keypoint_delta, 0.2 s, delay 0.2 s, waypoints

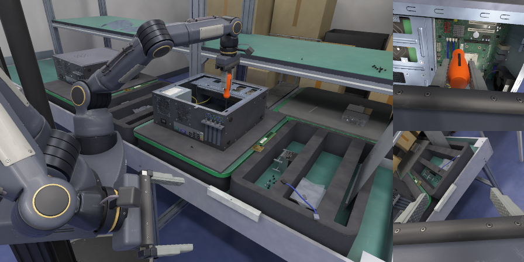R -23 365 343, 78 47 41, 15 50 -85, 110. L 132 347 1024, 3 100 4, -62 5 -79, 32. Camera 672, 1 49 87, 100 -2 0

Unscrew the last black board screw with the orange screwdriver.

R500500500 L501504500529498519468502478
